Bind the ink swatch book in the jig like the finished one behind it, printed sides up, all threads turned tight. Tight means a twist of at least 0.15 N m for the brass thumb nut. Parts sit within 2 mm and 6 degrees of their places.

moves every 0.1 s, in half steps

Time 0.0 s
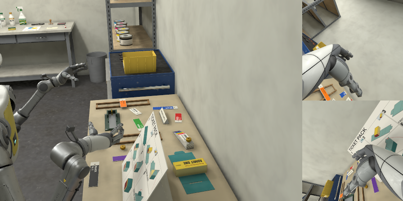C523 R449642531503494600598519498104t509490633i525612635m507613635r489613631e386716457 L391640694593489466473539412104t509510633i525388635m506387635r489387631e279717671

R498498499 L498498499
R498496499 L498496499
R498488499e500490500 L498488499e502490501
R498478499e499480502 L498476499e500478500
R496466499e497468501 L496466499e500466500
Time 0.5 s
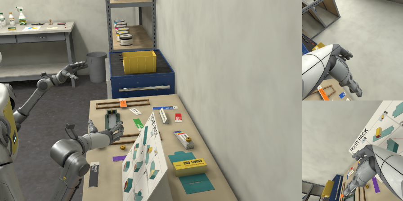C523 R449639531503494600598519498104t509490633i525612635m507613635r489613631e386714457 L391637694593489466473539412104t509510633i525388635m506387635r489387631e280715671

R497458497e500460500 L497458497e502460501
R499450497e505452497 L499450497e505456504
R498444499e509448497 L498444499e510454508
R498450499e506452500 L498450499e505456504
R498456499e501458503 L498456499e502458501
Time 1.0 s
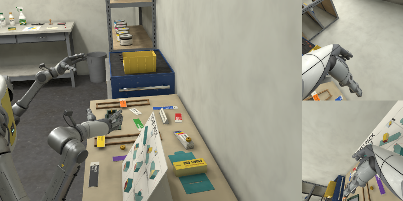C523 R449626531503494600598519498104t509490633i525612635m507613635r489613631e388702456 L391624694593489466473539412104t509510633i525388635m506387635r489387631e281704672

R498458499e499460502 L498456499e502458501
R498454499e502456501 L498454499e502458501
R498452499e502456501 L498454499e502456501
R499456497e497458501 L496458499e501458498
R496456499e497458501 L497456497e501458498
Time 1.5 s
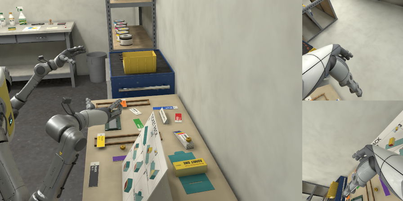C523 R449615531503494600598519498104t509490633i525612635m507613635r489613631e388690456 L391613694593489466473539412104t509510633i525388635m506387635r489387631e281693672

R496454499e500456500 L499454497e502456501
R498456499e499458502 L498456499e502456501
R499458497e499458502 L498456499e500458500
R498456499e500458500 L498454499e502456501
R498456499e500456500 L498454499e502456501
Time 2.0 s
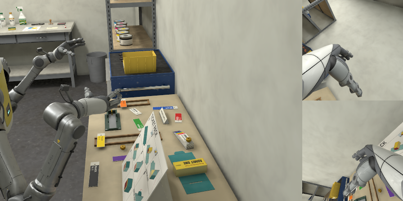C523 R449603531503494600598519498104t509490633i525612635m507613635r489613631e388679456 L391601694593489466473539412104t509510633i525388635m506387635r489387631e281681672

R498454499e502456501 L496454499e502456501
R499456497e499458502 L496458499e500458500
R496456499e499458502 L499458497e500458500
R496456499e500458500 L499456497e502458501
R498456499e502458501 L498454499e504458501
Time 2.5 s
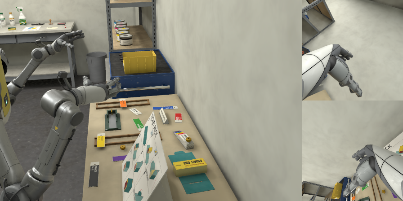C523 R449592531503494600598519498104t509490633i525612635m507613635r489613631e388668456 L391590694593489466473539412104t509510633i525388635m506387635r489387631e280670672

R499458497e499460502 L496458499e501458498
R498466499e492464506 L498466499e494460494
R496476499e490474505 L498476499e494468494
R496488499e495488503 L496488499e497484497
hold
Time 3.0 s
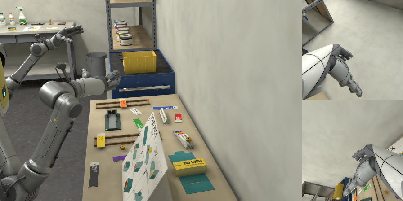C523 R448586531503494600598519498104t509490633i525612635m507613635r489613631e386660457 L391584694593489466473539412104t509510633i525388635m506387635r489387631e279661671

hold
hold
hold
hold
B501500495
B502500484
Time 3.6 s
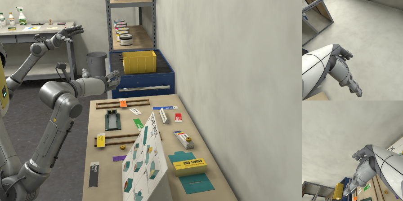C523 R449586531503494600598519498104t509490633i525612635m507613635r489613631e386660457 L391584694593489466473539412104t509510633i525388635m506387635r489387631e280661671

L501498498 B505500470
B507501456
B509501443
B510500434
B511500427
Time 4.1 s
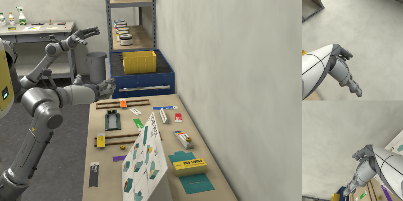C523 R446586509520494598596519482104t509490633i525612635m507613635r489613631e372660447 L417584680586489450458539418104t509510633i525388635m506387635r489387631e303662676

B512500424
R497498497 B512501423
B511501427
B510501432
B509500442
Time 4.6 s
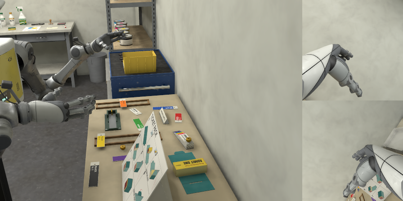C523 R435586476545494589588519457104t509490633i525612635m507613635r489613631e347660435 L452584648570489429438539432104t509510633i525388635m506387635r489387631e341662675

B508500452
B506500465
B503500480
hold
hold
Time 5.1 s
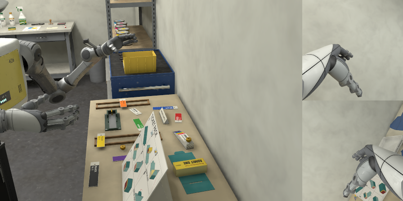C523 R428586463554494584583519447104t509490633i525612635m507613635r489613631e336660433 L464584632562489422431539439104t509510633i525388635m506387635r489387631e356662671

hold
hold
hold
hold
hold
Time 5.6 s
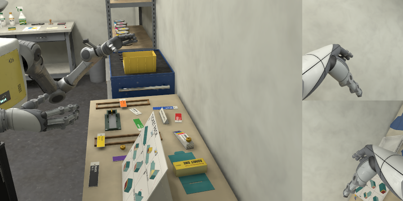C523 R428586464554494584583519448104t509490633i525612635m507613635r489613631e336660433 L463584633562489422431539439104t509510633i525388635m506387635r489387631e356662671

hold
hold
L501502496497502503500
L506506487489508507500
L514512477481514513500e517504493
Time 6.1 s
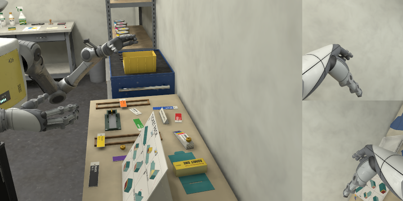C523 R428586464554494584583519448104t509490633i525612635m507613635r489613631e336660433 L464585631560487421427534440104t509510633i525388635m506387635r489387631e357662670

L520518466475520519500e523502493
L525524456468526525500e531504489
L529528444462532532500e539506485
L533534433456536538500e546508482
L535538421451538545500e551506479
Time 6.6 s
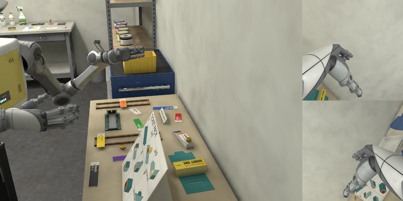C523 R428586464554494584583519447104t509490633i525612635m507613635r489613631e336660433 L471591619544474414411499454104t509510633i525388635m506387635r489387631e365664667

L535542408448542554500e557506475
L531546394447546563500e562502472
L529552381449546571500e567500470
L522556370452546579500e572496467
L513560359456546587500e575492464
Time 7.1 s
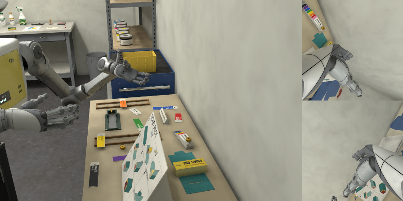C523 R428586464554494584583519447104t509490633i525612635m507613635r489613631e336660433 L479605587531453417428431511104t509510633i525388635m506387635r489387631e381665659

L501566351462544595500e578490461
L487572348473542601500e579486459
L472576349484540604500e580480457
L456580353495536608500e580474455
L442584365508530608500e581472453
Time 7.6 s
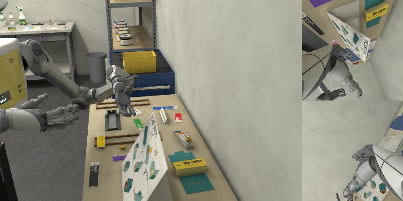C523 R428586463554494584583519447104t509490633i525612635m507613635r489613631e336660433 L474625548541471414518410539104t509510633i525388635m506387635r489387631e400662647

L429586379520524606500e577470452
L419586397531518603500e575466451
L412584418544514597500e572462450
L410582440553508587500e568460449
L413576463561504577500e563458451
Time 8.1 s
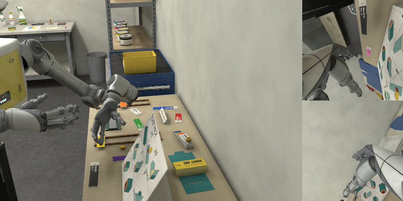C523 R428586463554494584583519447104t509490633i525612635m507613635r489613631e336660433 L455648526533527410582444513104t509510633i525388635m506387635r489387631e417654635

L416570480565498570500e558458452
L425560498569494559500e551458454
L435550512570492549500e547460455
L444540521569488540500e541462459
L454532529565486532500e535466463
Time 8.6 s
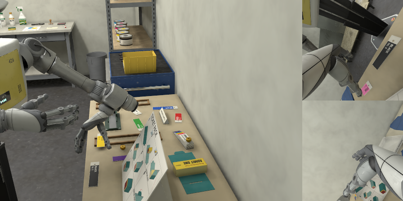C523 R428586463554494584583519448104t509490633i525612635m507613635r489613631e336660433 L436666526510584446599489500104t509510633i525388635m506387635r489387631e429645625

L464524532559488524500e530466468
L473518531554488516500e525470470
L478512528547488511500e522474473
L484508524537490508500
L489502520528494505500
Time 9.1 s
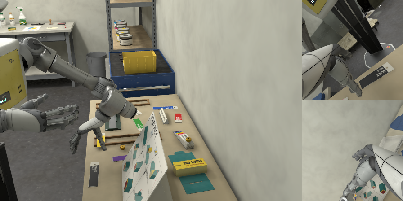C523 R428586463554494584583519448104t509490633i525612635m507613635r489613631e336660433 L429671536499600491599502510104t509510633i525388635m506387635r489387631e435638618

L491500514520496503500
L495500509
hold
L499498504500500500500
hold
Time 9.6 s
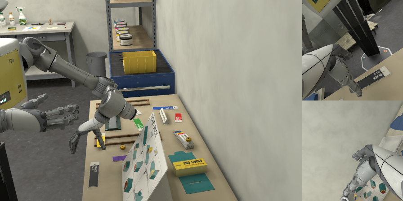C523 R428586463554494584583519448104t509490633i525612635m507613635r489613631e336660433 L428671537498600498599502512104t509510633i525388635m506387635r489387631e436637617

hold
L497500501
hold
L497500503
L496498505
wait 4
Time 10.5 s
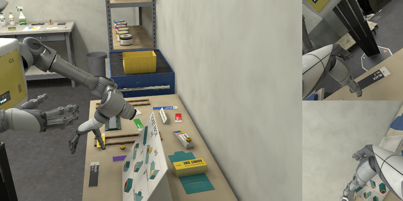C523 R428586463554494584583519448104t509490633i525612635m507613635r489613631e336660433 L428671537498600498599502512104t509510633i525388635m506387635r489387631e436637617

Li498500500m499514500r500505501
Li495500500m498542489r499529498
Li493500500m499559463r499563474
Li494500500m501547448r501561447
Lm502521459r505532448
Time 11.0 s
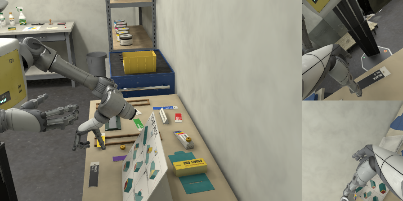C523 R428586463554494584583519448104t509490633i525612635m507613635r489613631e336660433 L428671537498600498599502512074t509510633i517388635m506451591r490455592e436637617

Lm501505481r502506470
Lr500501491
Lm500500499r500501495
L497500501t500497501i499506501
L497512501t501493501i499509501e505492504
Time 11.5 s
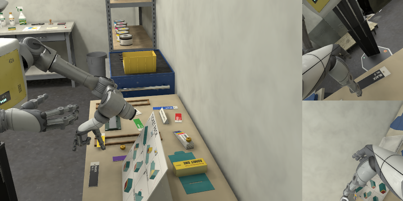C523 R428586463554494584583519448104t509490633i525612635m507613635r489613631e336660433 L428672537498600498599502512070t509509633i516392635m507453580r489457572e436637617

L499526502t502490501i500511501e508486507
L499542504t502490500i500510500e502496507
L499554504500498500500t501491500i500510498
L499552504t502491497i500511494
L499540504t502490494i500510491
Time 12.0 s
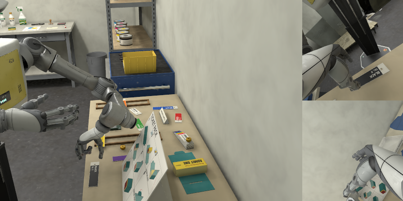C523 R428586463554494584583519448104t509490633i525612635m507613635r489613631e336660433 L428683538498600499599502512047t511494634i516409633m507453580r489457572e436637618

L497530501t502490491i500508492
L497524501i500504495
L499522502t501496495i500503497
L499522504t501497496
L497520503
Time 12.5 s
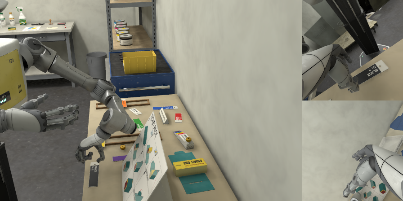C523 R428586463554494584583519448104t509490633i525612635m507613635r489613631e336660433 L428690538498600498599502512031t514482623i516418624m507453580r489457572e434640618

L497518501t499499502i500503499m500500499
L499514502t500501502i500499500m500500499
L499508502t500500501i500501500
Lt501498498i500499500m500500501
L499500502
Lt500499499i500499500
hold
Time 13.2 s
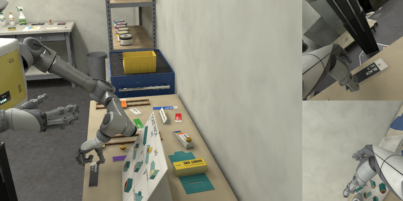C523 R428586463554494584583519448104t509490633i525612635m507613635r489613631e336660433 L428693537498600498599502512029t515481622i517418623m507453581r489457572e433641618

hold
hold
L499498504
L499496504
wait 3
L499510504
L499526508
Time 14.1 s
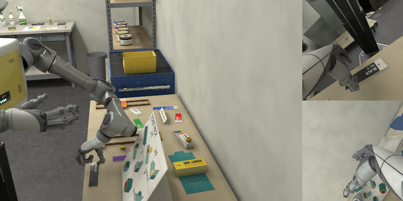C523 R428586463554494584583519448104t509490633i525612635m507613635r489613631e336660433 L428695538498600498599502512029t515481622i516418623m507453581r489457572e433641618

L501544511500502500500
L503552511
L501550509
L499542504
L499526502
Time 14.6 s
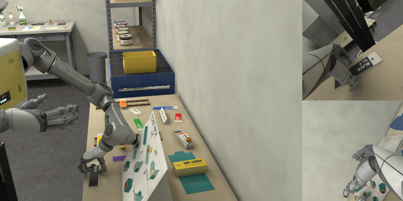C523 R428586463554494584583519448104t509490633i525612635m507613635r489613631e336660433 L429706539498600499599502512029t515481622i517418623m507453581r489457572e430645618

L497512501
hold
hold
L499506502
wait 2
L499504504
L499502504i500500501
L499500504
hold
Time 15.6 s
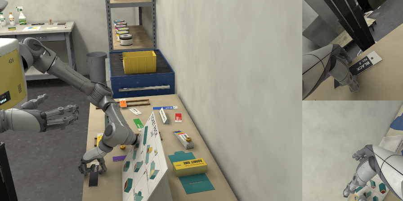C523 R428586463554494584583519448104t509490633i525612635m507613635r489613631e336660433 L429707539499600498599502511029t515480622i516418623m507453581r489457572e430645618

hold
Lt500499501i500502501
Lt501496500i501505500
L497504501t501492500
Lt501496500i501506500
Lt500496500i500505500
Lt500496500i500505500
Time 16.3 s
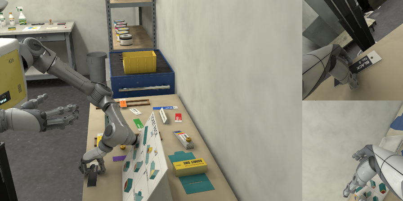C523 R428586463554494584583519448104t509490633i525612635m507613635r489613631e336660433 L429707539498600498599502511021t515475622i517424623m507453581r489457572e430645617

hold
Lt500499500m500500499
L499502504t500496499i501505498m500500497r500500498
L499500504t500496499m500500496r500500497
L499496504t500495499i501505499r500500497
L499488502t500495499m500500497r500500497
L499468502t500494499i500506499m500500497r500499497
